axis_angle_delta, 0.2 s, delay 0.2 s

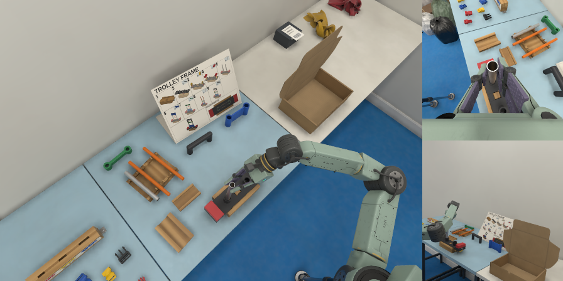R 710 41 242, 24 67 -71, 94 -34 0, 19. Base. Camera 574 311 1142, 32 -33 -89, -68 -74 3

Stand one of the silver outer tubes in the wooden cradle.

position: 0.0 0.0 -1.1; gripper: 0.8
base: 0.0 0.0 0.0
